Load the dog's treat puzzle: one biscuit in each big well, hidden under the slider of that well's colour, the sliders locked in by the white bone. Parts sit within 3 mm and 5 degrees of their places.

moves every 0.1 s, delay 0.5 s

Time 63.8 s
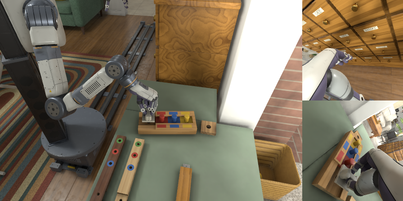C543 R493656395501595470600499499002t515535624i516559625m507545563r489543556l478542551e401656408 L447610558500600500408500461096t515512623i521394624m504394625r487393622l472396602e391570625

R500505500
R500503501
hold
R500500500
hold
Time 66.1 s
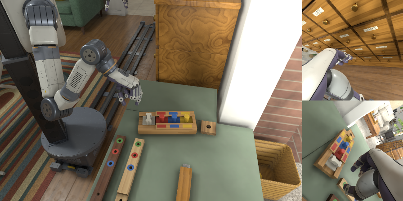C543 R476638393502595470600498499020t515522624i515571625m506544571r490541564l478540558e399654403 L447610558500600500408500461096t515512623i521394624m504394625r487393622l472396602e391570625

hold
hold
hold
hold
hold
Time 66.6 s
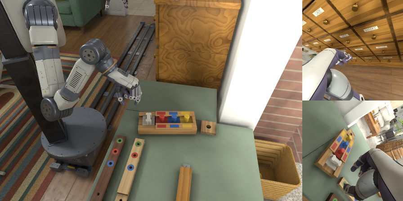C543 R476638393501595470600498499020t515522624i515571625m506543574r490540566l479539559e400654403 L447610558500600500408500461096t515512623i521394624m504394625r487393622l472396602e391570625

hold
hold
hold
hold
hold
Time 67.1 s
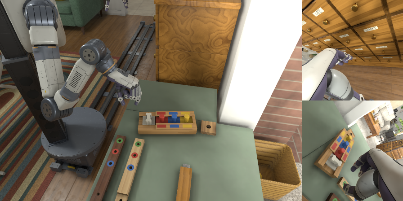C543 R476638393501595470600498499020t515522624i515571625m506543574r490540566l479539560e400654403 L447610558500600500408500461096t515512623i521394624m504394625r487393622l472396602e391570625

done
